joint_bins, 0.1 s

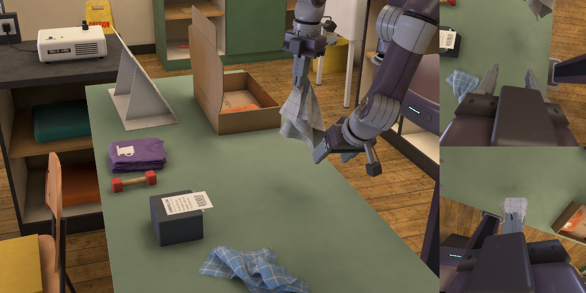R joints -22 3 29 95 -3 49 -11, 414 -53 330, 8 0 -100, 57 -82 5, 2. L joints 18 20 34 100 55 50 -157, 414 158 223, 8 -63 -77, -99 0 -11, 60. Torso joints 811. Base. Camera 924 1137 815, -22 -86 -47, -97 25 -1

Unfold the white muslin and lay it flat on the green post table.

129 129 128 127 128 129 141 15 127 128 129 128 129 127 127 162 128 128 128 128
